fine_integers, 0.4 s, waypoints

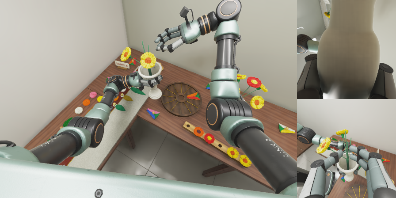R 596 19 481, -11 88 -47, 99 11 -2, 14, tips 0 -17 146, 12 15 146, -12 15 146. L 595 13 326, 13 -94 32, 99 13 -2, 42, tips 0 34 143, 12 -22 143, -12 -29 145. Base. Camera 126 9 823, 54 6 -84, 12 -99 0
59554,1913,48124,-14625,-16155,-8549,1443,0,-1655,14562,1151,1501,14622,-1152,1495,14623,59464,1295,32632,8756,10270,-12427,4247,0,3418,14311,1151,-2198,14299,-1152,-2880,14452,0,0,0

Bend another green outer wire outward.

59379,6151,45904,-14588,-15931,-8482,1472,0,-1701,14533,1152,1535,14623,-1152,1529,14623,59491,1267,32679,8788,10307,-12406,2774,0,293,13366,1152,-568,13902,-1151,-445,13839,-2,-5,0
